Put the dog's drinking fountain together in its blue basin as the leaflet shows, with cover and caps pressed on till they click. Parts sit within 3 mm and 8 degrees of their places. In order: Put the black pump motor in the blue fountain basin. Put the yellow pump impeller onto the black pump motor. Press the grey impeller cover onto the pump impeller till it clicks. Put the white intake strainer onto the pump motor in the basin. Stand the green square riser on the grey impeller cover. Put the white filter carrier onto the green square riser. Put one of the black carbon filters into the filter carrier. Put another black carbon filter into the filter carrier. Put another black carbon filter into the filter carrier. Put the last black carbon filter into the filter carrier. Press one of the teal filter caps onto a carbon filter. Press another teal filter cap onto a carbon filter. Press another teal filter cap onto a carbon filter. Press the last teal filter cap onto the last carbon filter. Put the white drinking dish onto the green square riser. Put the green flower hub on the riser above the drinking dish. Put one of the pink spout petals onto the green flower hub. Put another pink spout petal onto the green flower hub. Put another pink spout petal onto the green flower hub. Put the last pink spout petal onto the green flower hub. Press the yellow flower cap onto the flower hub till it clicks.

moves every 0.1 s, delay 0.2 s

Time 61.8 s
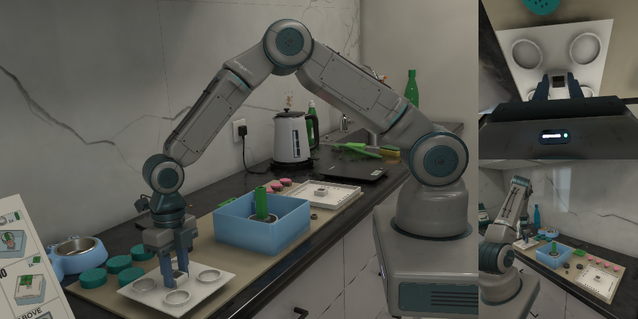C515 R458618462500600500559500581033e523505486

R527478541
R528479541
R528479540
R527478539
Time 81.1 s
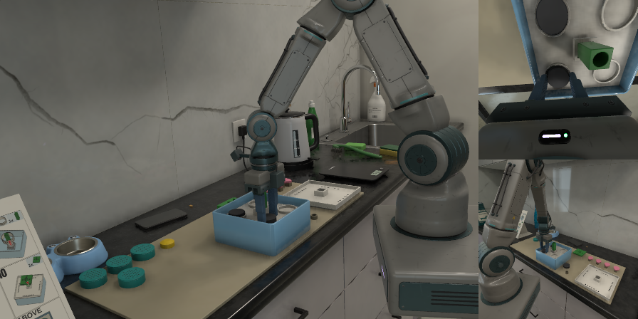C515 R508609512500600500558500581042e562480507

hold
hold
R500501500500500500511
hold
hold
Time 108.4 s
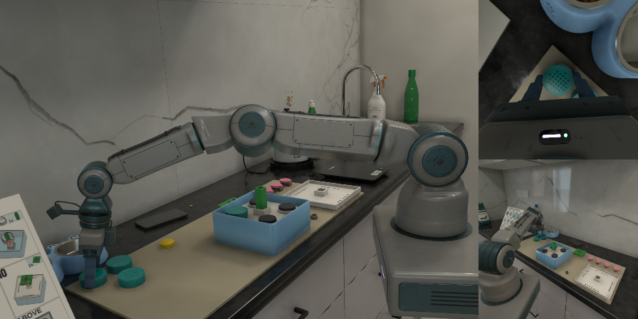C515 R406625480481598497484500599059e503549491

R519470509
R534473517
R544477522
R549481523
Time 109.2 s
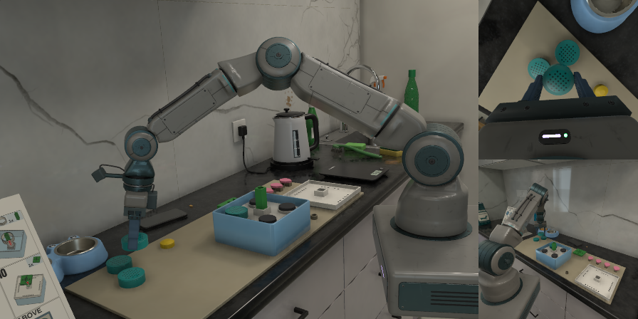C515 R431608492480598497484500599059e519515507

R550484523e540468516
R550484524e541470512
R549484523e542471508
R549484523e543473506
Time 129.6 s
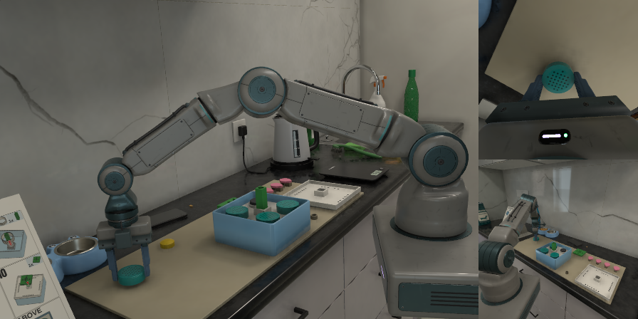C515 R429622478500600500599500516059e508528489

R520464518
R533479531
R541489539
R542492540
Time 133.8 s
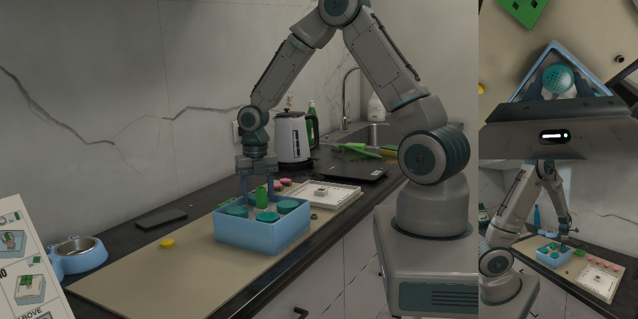C515 R503609546499600501599501516059e559486519

R500481499
R500482500
R500486501
R500492501
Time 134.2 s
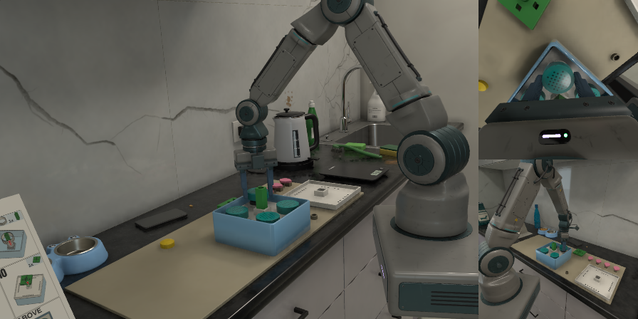C515 R503604545500600500599500516059e561485517

R500497500
hold
hold
hold
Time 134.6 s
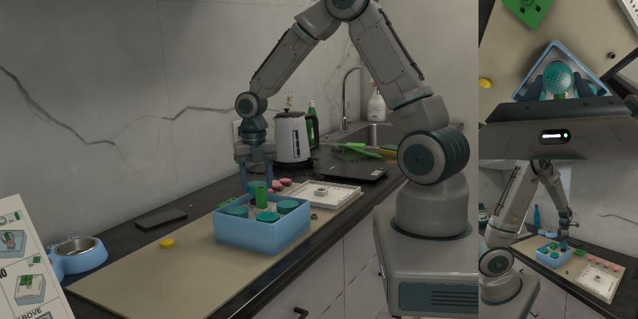C515 R503600546500600500599500516059e563483515

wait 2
R500507500
R500514500500500499500
R500515500
R500511500
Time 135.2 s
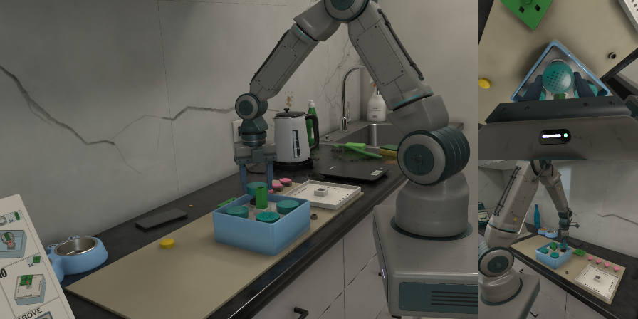C515 R503602545500600500599500516059e562484515

R500508499501500500500
R500507500
R500508500
R500509500e498505507
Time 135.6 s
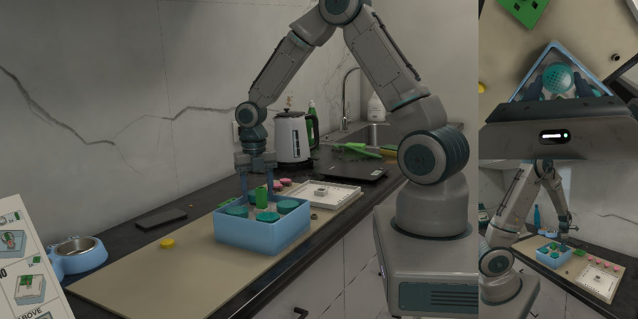C515 R503606545501600501599499516059e559486517

R500508500
R500507500
hold
hold
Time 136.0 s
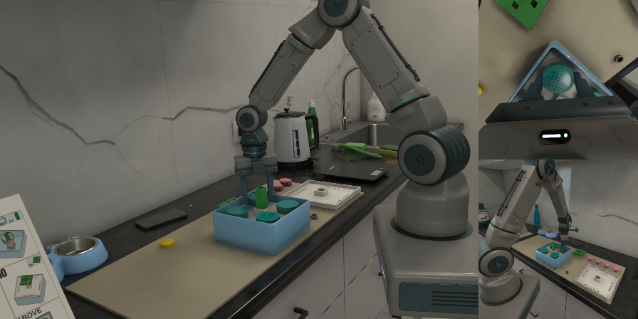C515 R503609545500600501599500516059e559487519

R501501500
hold
hold
R500503500
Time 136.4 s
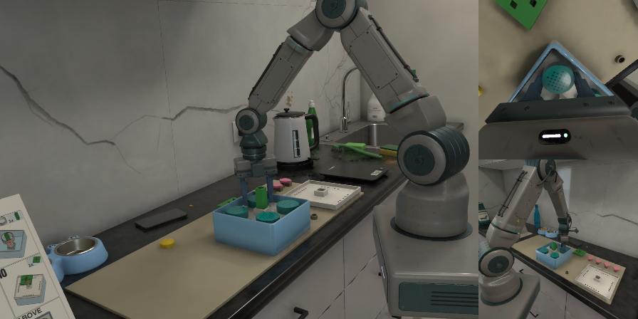C515 R503610545501600501599499516059e558487519

R500505500
R501507500
R501508500
hold
R501507500
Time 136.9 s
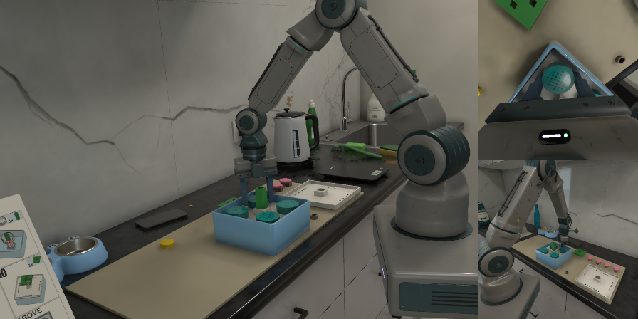C515 R503611546501600501599499516059e558488520

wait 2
R501504500
R501501500499500499510
R501501500499500499507
hold
R500499500
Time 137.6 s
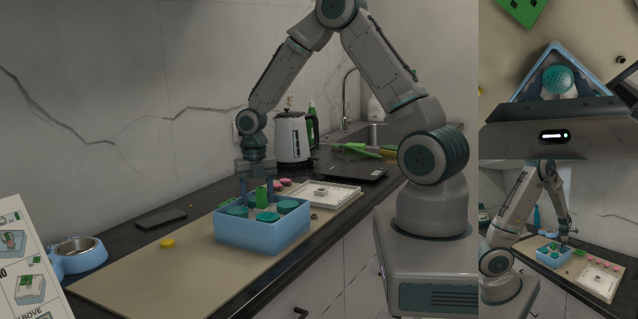C515 R503611545501600501599499516069e558488520

hold
hold
hold
R500489500
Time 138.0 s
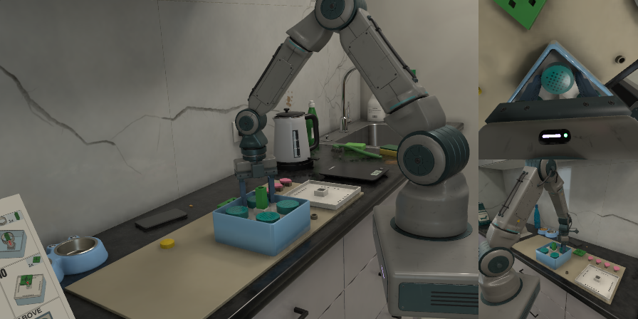C515 R503611546502600500599498516066e558488520

R502478501500499500500
R510474510500495500500
R520479521500491500496
R529491531500488501500
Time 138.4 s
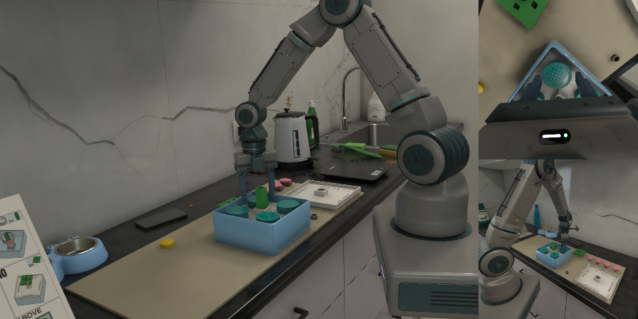C515 R504605546501600500598499518066e560486518

R535502535500485500497
R538507537500484500500
R537507538499483500497
R537507538499483500500
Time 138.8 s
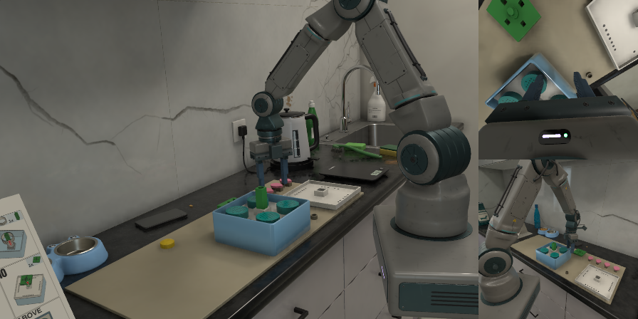C515 R519602561501600501592499539059e571484522

R537507538500484500497e522506521
R537507537500484500500
R537506538500484501497
R536507538500484501500
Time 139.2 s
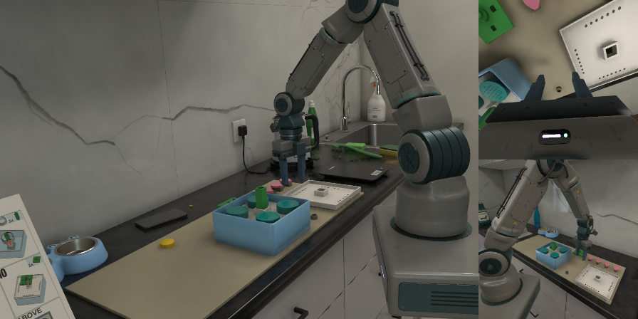C515 R533605575501600500582499557053e577485528

R536508537500484500500
R533511533500485500500
R527514528500488500500
R516518517500493500500
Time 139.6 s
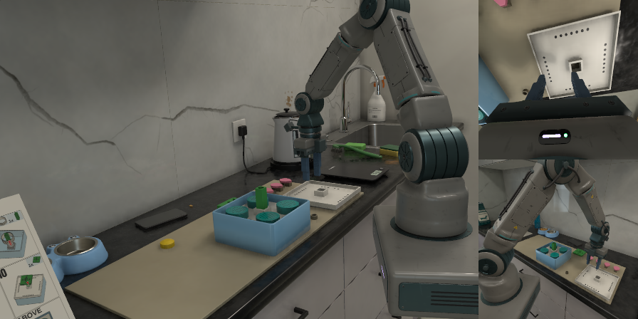C515 R549608590500600500566500575050e587489537

R506519507501497500500
R501513501501499500500
hold
hold
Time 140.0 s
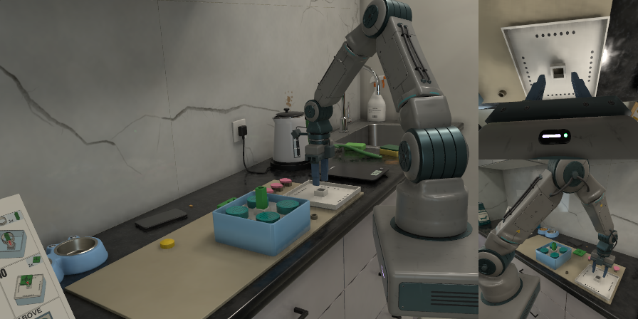C515 R555616597500600500558500581050e591495544

R500500500
R500501500
R501508500
R502516500
R502520500
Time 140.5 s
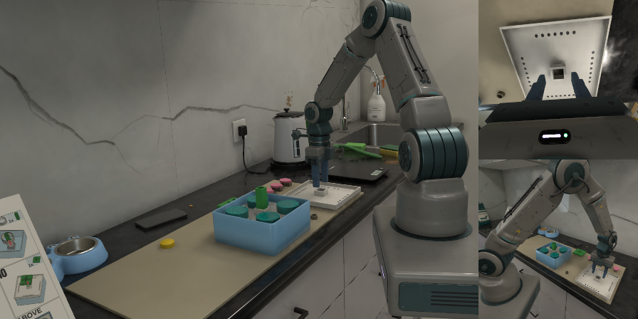C515 R556617596500600500559500581050e591496545

R501518500e500510510
R500511500
hold
hold
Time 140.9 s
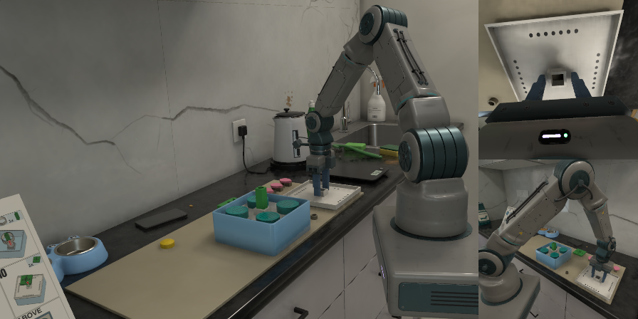C515 R556624596500600500559500581050e590499548

R500499499500500500471
hold
R500500500
hold
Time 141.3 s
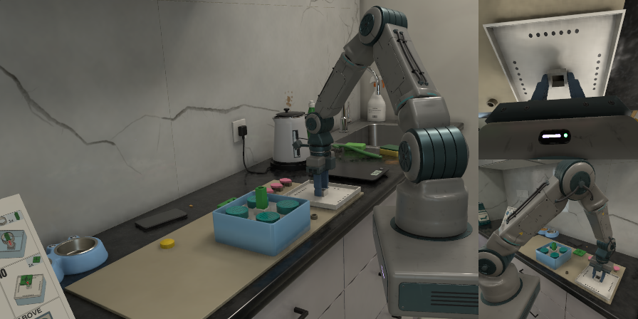C515 R556624596500600500559500581033e590499549

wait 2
R500488500
R499476499
R496463494
R491456487
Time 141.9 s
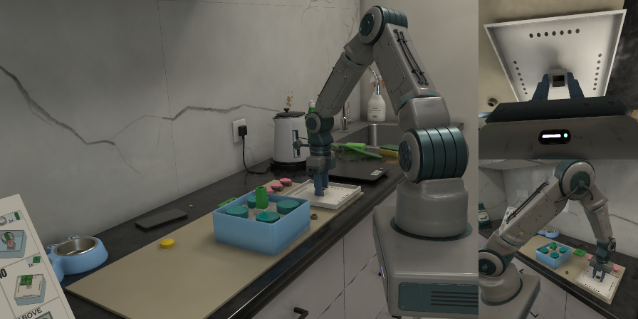C515 R556623597500600500559500581033e590499548

R484458478
R478465469
R473474462
R471480460
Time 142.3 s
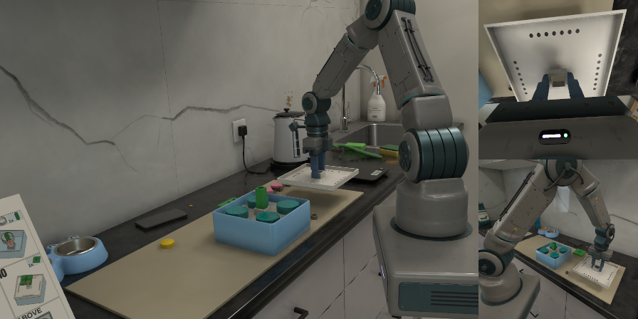C515 R552606591500600500559500581033e591489537

R470483458
R470483458e492488476
R471483458e493490477
R471483459e493491478
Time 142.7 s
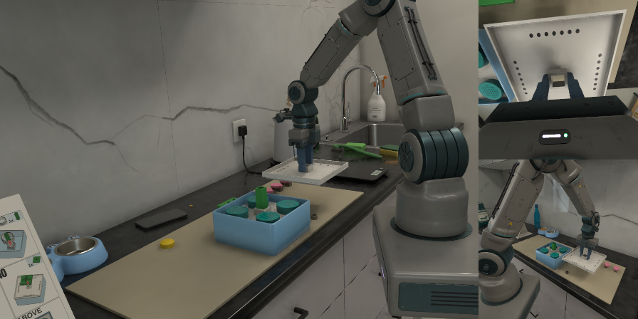C515 R540597575500600500559500581033e586482524

R471483459
R471483459
R471483459500500499500
R470483459
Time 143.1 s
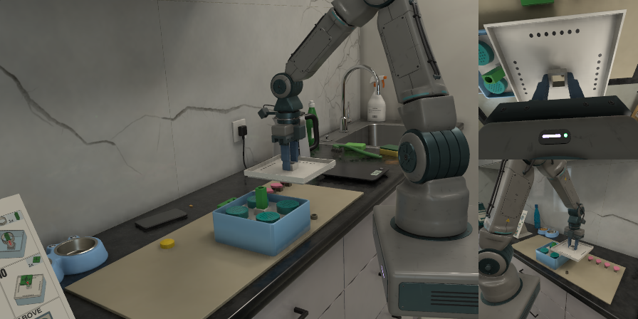C515 R526589557500600500559500581033e583477514

R469484459
R471487460
R476500467
R483513476
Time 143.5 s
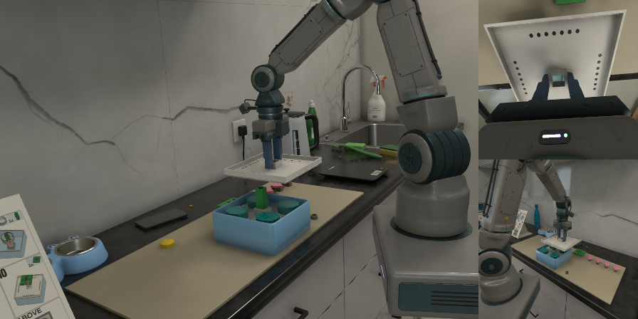C515 R513583540501600500559499581033e579475507

R490521487
R496521495
R500513499
R501504500
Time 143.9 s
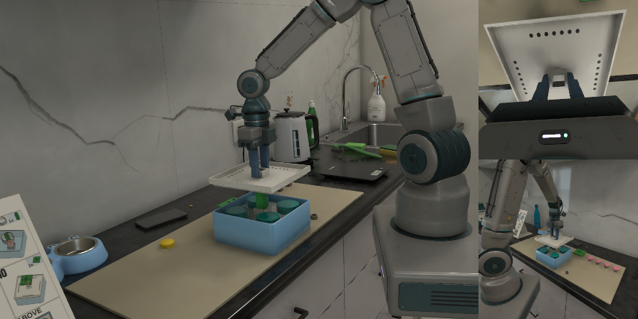C515 R505586529501600500559500581033e574477507

R500499500
hold
hold
hold
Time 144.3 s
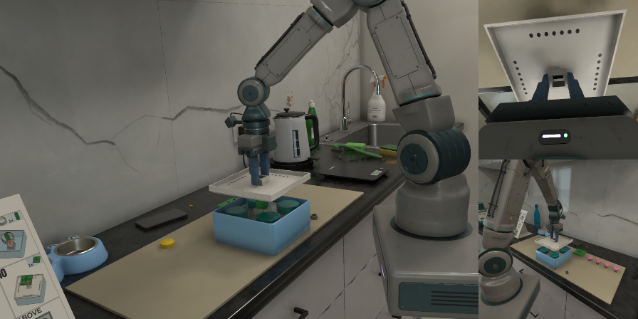C515 R505590529500600500559500581033e572478509

hold
R500503500500499501500
R500506500
R501507500
R500508500e498503507
R500512499
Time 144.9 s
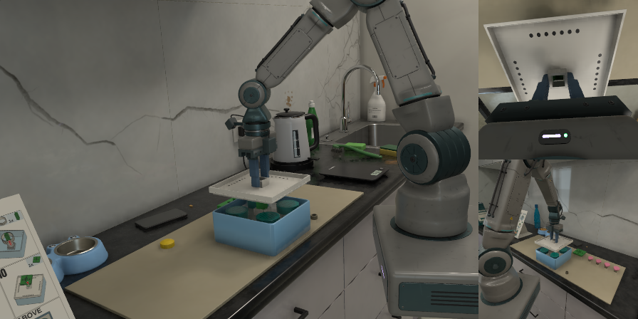C515 R505592529499600500558500581033e572478510

R500516499
R500518500
R500518500
R500513500
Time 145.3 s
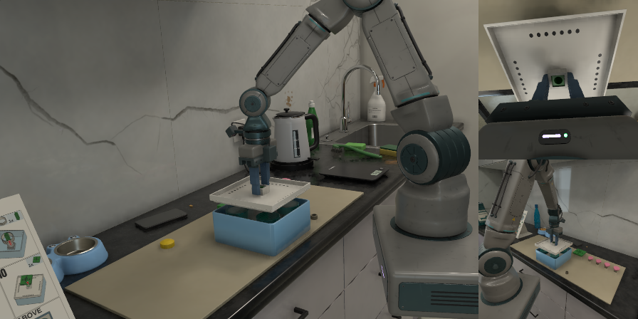C515 R505597529499600500558500581033e570480513

R501507500
R500503500
R500502500
R500502500
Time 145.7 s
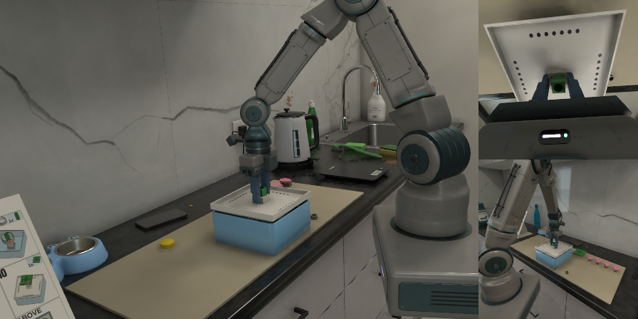C515 R505602529499600500558500581033e567482515

R501503500
R501503500
R500504500
hold
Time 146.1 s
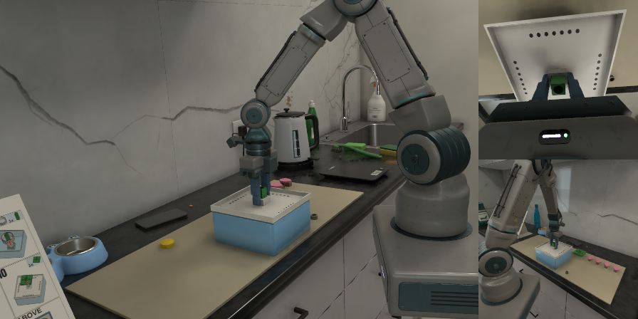C515 R505604529499600500558501581033e566482516

hold
R500501500500500500510
hold
hold
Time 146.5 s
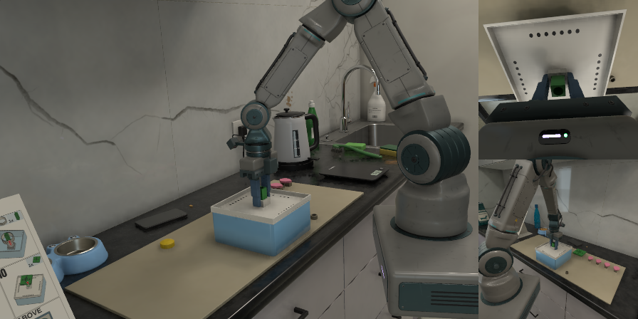C515 R505604529499600500558501581033e566483516

hold
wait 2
R500488500
R500475501500500500503
R498465506
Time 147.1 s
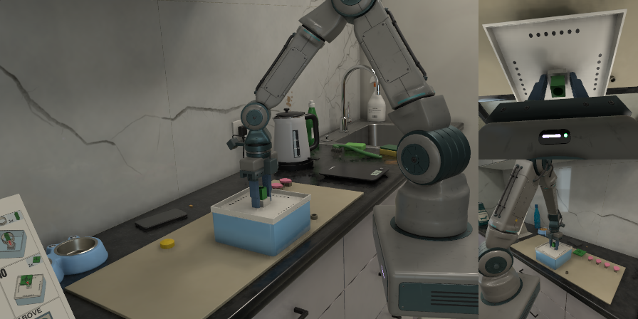C515 R505604529500600500558501581043e567482516

R494464514500500500512
R487481529
R481502542500500500511e489516529
R479514549e483523538
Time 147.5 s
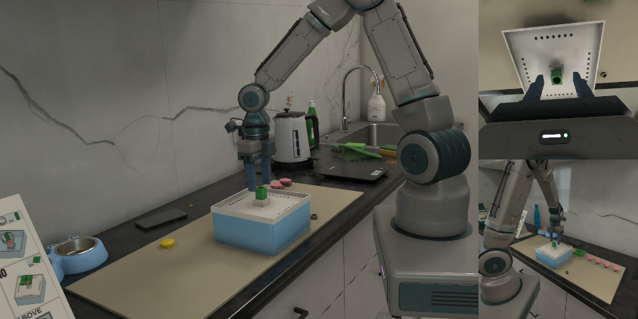C515 R503590533499600500558501581057e571480513

R479515550500500500511
R479514548
R478514549501500500510
R479515549
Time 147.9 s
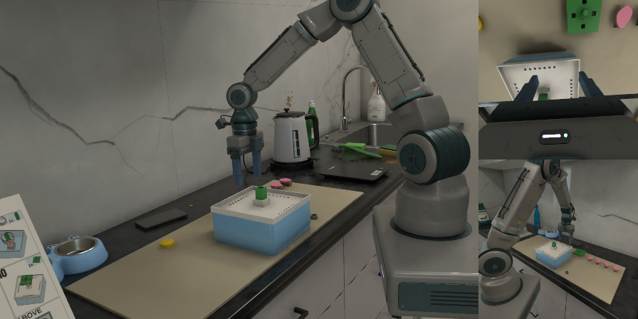C515 R496595551500600500558501581079e566487525

R480515547500501500505
R484519538
R488525527
R494526513
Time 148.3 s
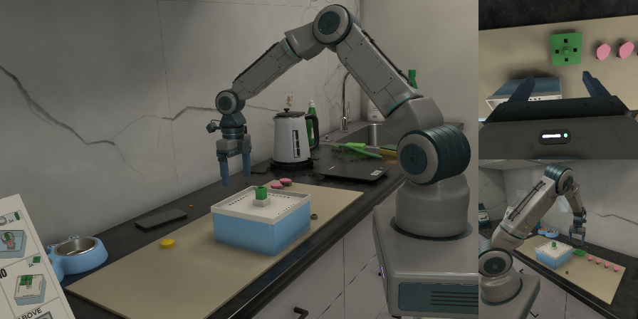C515 R488601572500600500559500581094e558500538

R498523504
R500513500e499506505
hold
R500500500
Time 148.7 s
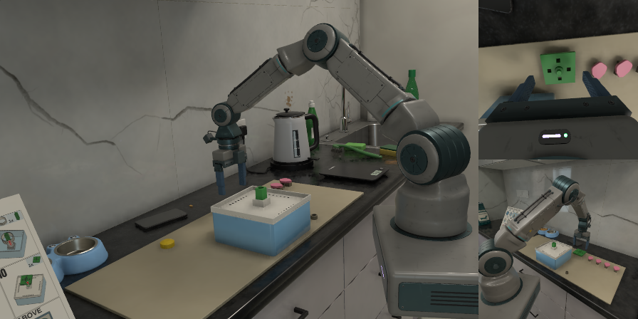C515 R485611579500600500559500581094e553509543

hold
R500501500
R502507500
R504515500
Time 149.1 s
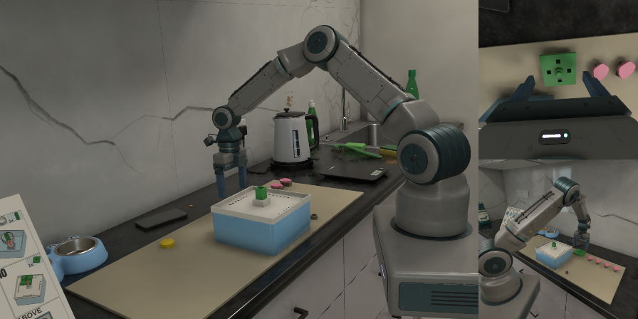C515 R485613579500600500559500581094e553509544

R503520500500499500500
R501521500
R500519499
R500516499
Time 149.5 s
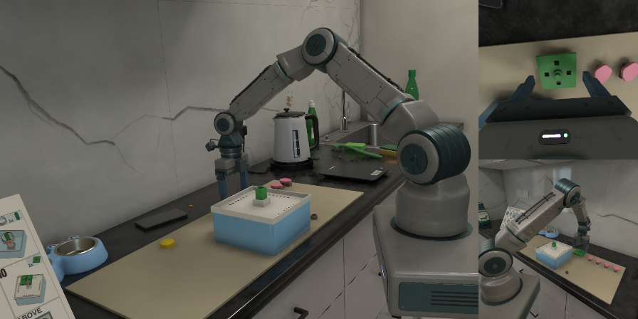C515 R486618579500600500559500581094e553511545

R500510500
hold
hold
R500500500500500500473
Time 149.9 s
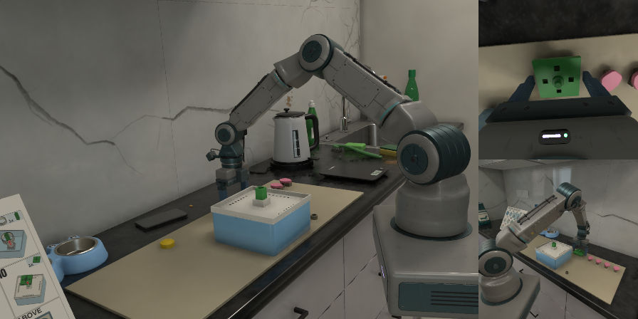C515 R486625579500600500558500581094e551515547

R500500500
hold
hold
hold
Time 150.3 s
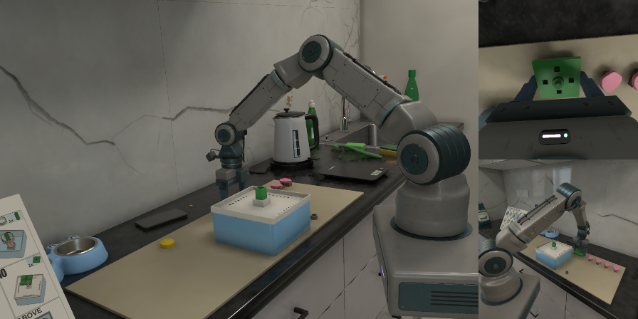C515 R486625579500600500558500581079e551515547

hold
R500487500
R500473500
R501459499
R502451497e514477489
R504448489e517472484
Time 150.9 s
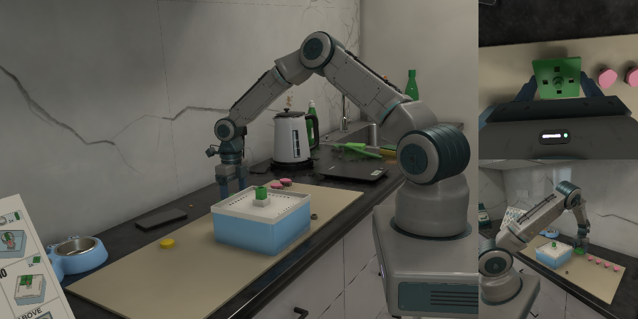C515 R486619579500600500558500581079e552512545

R509452479e518469479
R514462466e519467474
R518473456e520467471
R520481451e519469469
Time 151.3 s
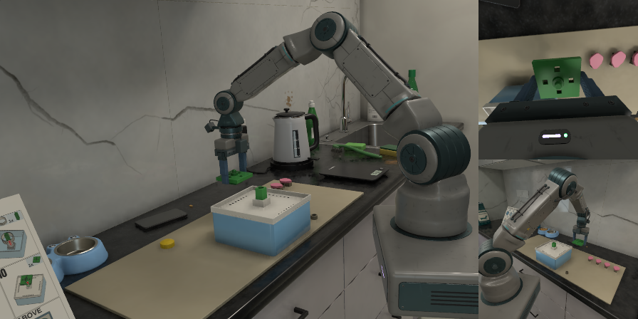C515 R488599574500600500558500581079e558500538

R520485449e518472467
R521487449e518475466
R521487449500501500500e519477465
R521487451
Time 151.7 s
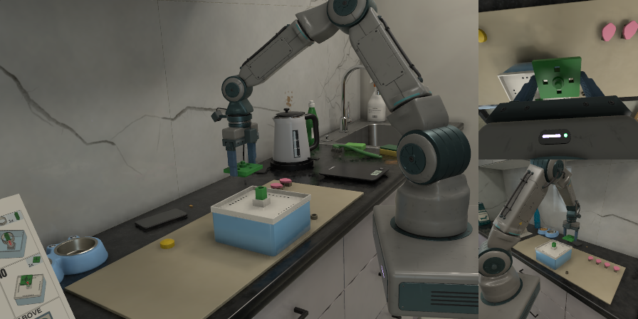C515 R495589554500600500558500581079e567487525

R519490455
R513501468
R506511483
R502510494
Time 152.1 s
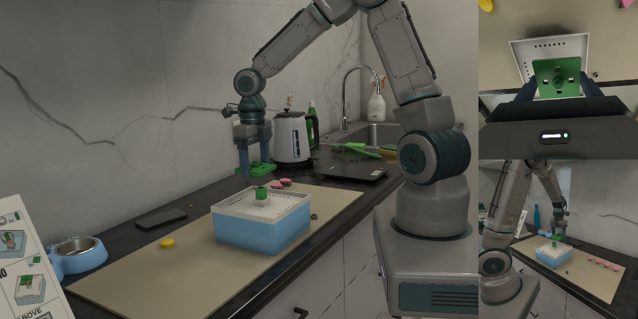C515 R503584534499600501559500581079e574478509

R501504499
hold
R500500500
hold
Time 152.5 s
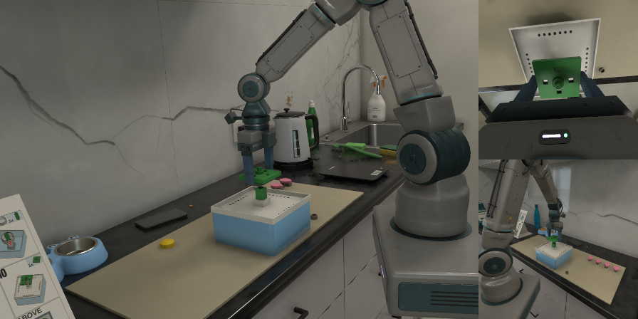C515 R505587529499600500559500581079e574477508

hold
R500499500
hold
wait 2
R500505500
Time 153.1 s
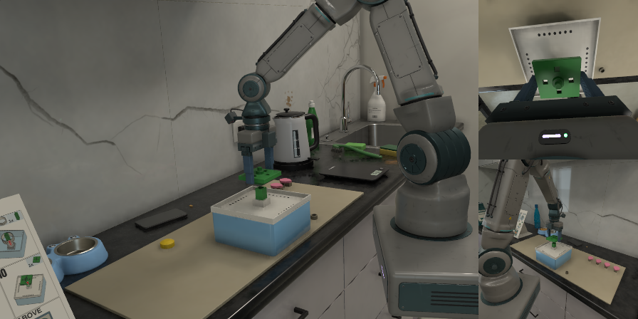C515 R505587529499600500559500581079e574477508

R500510500500499499500
R500510500
R500508500
R501509500
R500511500
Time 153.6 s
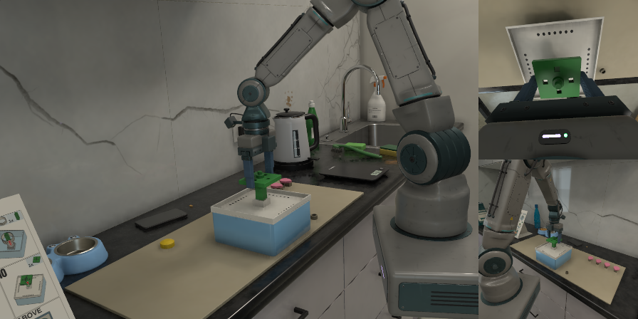C515 R505591529500600500558500581079e572478510

R499508500
hold
hold
R501501500500500500510
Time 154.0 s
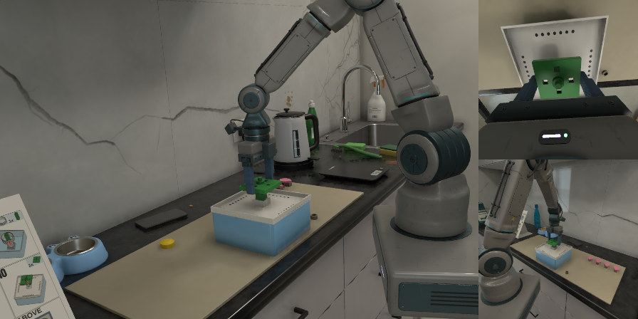C515 R505594529500600500558500581079e571479512

hold
hold
hold
hold
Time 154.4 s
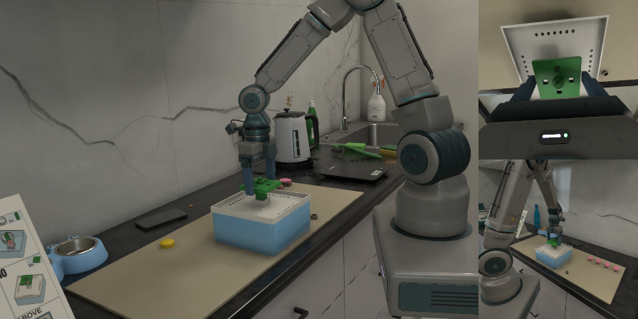C515 R505594529500600500558500581089e571479512

hold
R500489500
R500477501500500500497
R499467508
R498467519500500500492
R497485533
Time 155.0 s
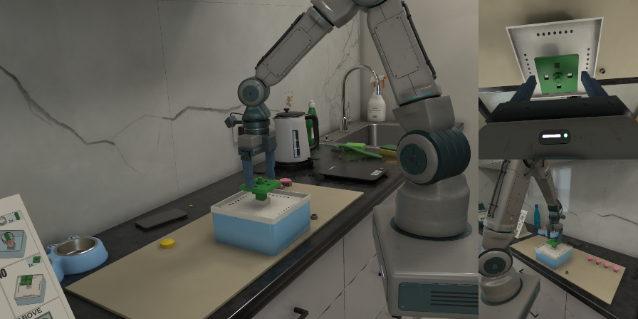C515 R505586530500600500558500581086e574477508

R497506544500501500493e495511528
R497518550
R497520551500501500494
R497519549
